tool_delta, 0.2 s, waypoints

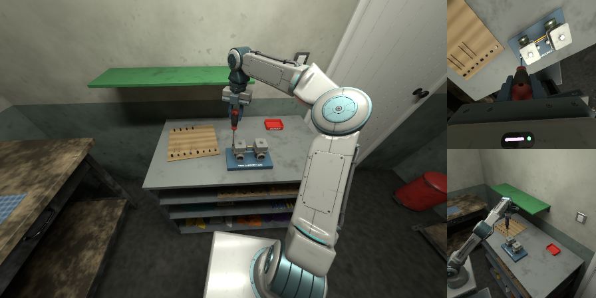R 52 376 560, -2 100 -6, 93 0 -36, 31. Camera 672, 0 72 69, 100 0 0

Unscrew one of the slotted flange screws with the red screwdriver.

R499501499503500557491
